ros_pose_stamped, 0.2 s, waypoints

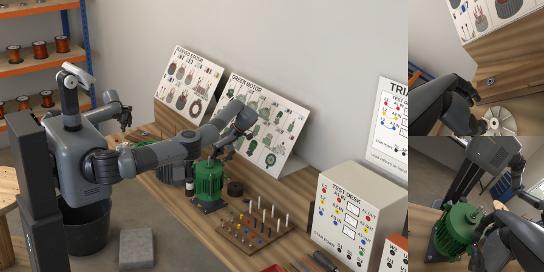R 615 -100 183, 0 0 -100, -88 47 1, 3, tips 17 32 108, 25 58 109, 6 45 63, -14 43 57. L 453 506 119, 0 0 -100, -70 -72 1, 36, tips 17 -20 123, 26 -73 125, 6 -73 125, -13 -40 67. Base. Camera -402 -1595 1292, 46 74 -48, 85 -53 0
right_pose: {position: {x: 0.6152, y: -0.1001, z: 0.1828}, orientation: {x: 0.516, y: -0.856, z: -0.003, w: 0.001}}
right_gripper: {position: 0.0029}
right_thumb: {thumb_x: 0.0169, thumb_y: 0.0319, thumb_z: 0.1079}
right_index: {index_x: 0.0249, index_y: 0.0577, index_z: 0.1088}
right_middle: {middle_x: 0.0056, middle_y: 0.0448, middle_z: 0.0634}
right_ring: {ring_x: -0.0135, ring_y: 0.0426, ring_z: 0.0565}
left_pose: {position: {x: 0.4526, y: 0.5060, z: 0.1188}, orientation: {x: 0.926, y: -0.377, z: -0.001, w: 0.003}}
left_gripper: {position: 0.0365}
left_thumb: {thumb_x: 0.0169, thumb_y: -0.0203, thumb_z: 0.1235}
left_index: {index_x: 0.0259, index_y: -0.0730, index_z: 0.1246}
left_middle: {middle_x: 0.0056, middle_y: -0.0735, middle_z: 0.1246}
left_ring: {ring_x: -0.0131, ring_y: -0.0404, ring_z: 0.0667}
base: {forward: 0.0000, left: 0.0000, turn_left: 0.000}

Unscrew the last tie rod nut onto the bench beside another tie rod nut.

right_pose: {position: {x: 0.6169, y: -0.0995, z: 0.1826}, orientation: {x: 0.393, y: -0.920, z: -0.003, w: 0.000}}
right_gripper: {position: 0.0060}
right_thumb: {thumb_x: 0.0170, thumb_y: 0.0301, thumb_z: 0.1079}
right_index: {index_x: 0.0249, index_y: 0.0602, index_z: 0.1088}
right_middle: {middle_x: 0.0056, middle_y: 0.0444, middle_z: 0.0654}
right_ring: {ring_x: -0.0135, ring_y: 0.0421, ring_z: 0.0580}
left_pose: {position: {x: 0.4525, y: 0.5057, z: 0.1189}, orientation: {x: 0.926, y: -0.377, z: -0.002, w: 0.003}}
left_gripper: {position: 0.0364}
left_thumb: {thumb_x: 0.0172, thumb_y: -0.0199, thumb_z: 0.1235}
left_index: {index_x: 0.0260, index_y: -0.0722, index_z: 0.1245}
left_middle: {middle_x: 0.0056, middle_y: -0.0734, middle_z: 0.1245}
left_ring: {ring_x: -0.0132, ring_y: -0.0405, ring_z: 0.0662}
